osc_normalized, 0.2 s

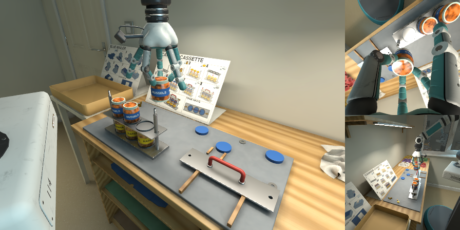R 445 217 1095, 1 0 -100, 89 46 0, 46, tips 0 -31 147, 97 -32 141, 19 25 146, -18 25 147, -97 -32 142. Base. Camera 227 -247 1252, 43 76 -48, 87 -49 -1

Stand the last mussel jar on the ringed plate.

[-0.190, 0.154, -0.124, 0.000, 0.000, 0.000, 0.60, 0.000, 0.000, 0.000, 0.000, 0.000, 0.000, 0.000, 0.000, 0.000, 0.000, 0.000, 0.000, 0.000, 0.000, 0.000, 0.000, 0.000, 0.000]
